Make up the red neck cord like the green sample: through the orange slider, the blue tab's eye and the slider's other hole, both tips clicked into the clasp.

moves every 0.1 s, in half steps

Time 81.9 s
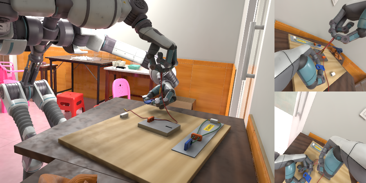C514 R524533454504600500582497443000t524549633i528564636m509556579e402482410 L518565458426537444440500580008t525463634i527426635m509444579e528538623

R456518521501498510500e486500493
R464518519501498508500e490500495 Lt500493498i501506498
R477512512
hold
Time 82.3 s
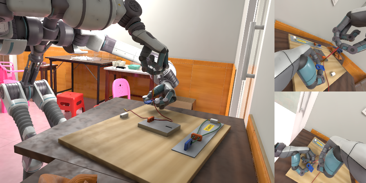C514 R518536457500600500583500444000t524549633i528564636m509556579e399482408 L518565458426537444440500580007t524463634i527426635m509444579e528538623

hold
hold
hold
hold
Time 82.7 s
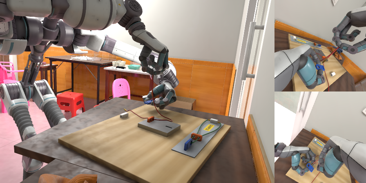C514 R518536457500600500583500444000t524549633i528564636m509556579e399482408 L518565458426537444440500580007t524463634i527426635m509444579e528538623

hold
hold
hold
hold
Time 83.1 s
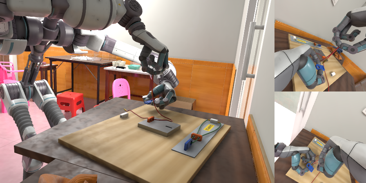C514 R518536457500600500583500444000t524549633i528564636m509556579e399482408 L518565458426537444440500580007t524463634i527426635m509444579e528538623

hold
hold
hold
hold
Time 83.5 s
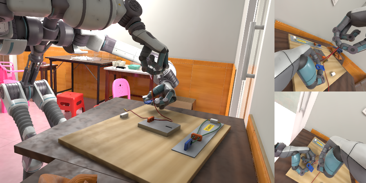C514 R518536457500600500583500444000t524549633i528564636m509556579e399482408 L518565458426537444440500580007t524463634i527426635m509444579e528538623

R502506504
R504514506
R506520506
R508518507
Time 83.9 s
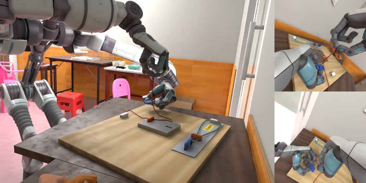C514 R519539459500600500583500444000t524549633i528564636m509556579e400484409 L518565458426537444440500580007t524463634i527426635m509444579e528538623

R504512504
hold
hold
hold
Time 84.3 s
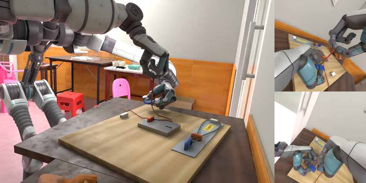C514 R519540459500600500583500444000t524549633i528564636m509556579e401485409 L518565458426537444440500580007t524463634i527426635m509444579e528538623

hold
hold
hold
hold
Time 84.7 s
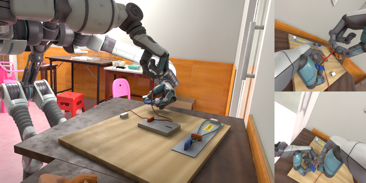C514 R519540459500600500583500444000t524549633i528564636m509556579e401485409 L518565458426537444440500580007t524463634i527426635m509444579e528538623

hold
R502502498
R502506498
R502510498
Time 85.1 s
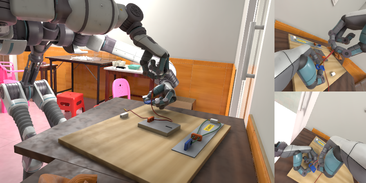C514 R519540459500600500583500444000t524549633i528564636m509556579e401485409 L518565458426537444440500580007t524463634i527426635m509444579e528538623

R500512500
R500514500
R500514500
R500516500
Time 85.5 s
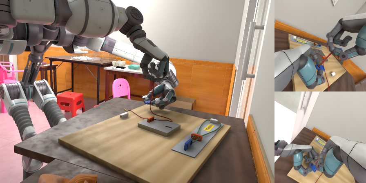C514 R519543459500600500583500444000t524549633i528564636m509556579e401487409 L518565458426537444440500580007t524463634i527426635m509444579e528538623

R500518500
R500524500e502506500
R500526500
R500528500
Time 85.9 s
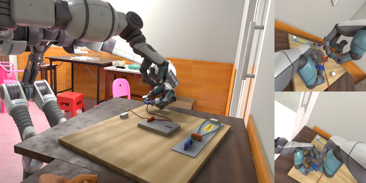C514 R519548459500600500583500444000t524549633i528564636m509556579e401488409 L518565458426537444440500580007t524463634i527426635m509444579e528538623

R502526498
R506522494 L506500496
R511514491 L513500491
R515510489 L515500487
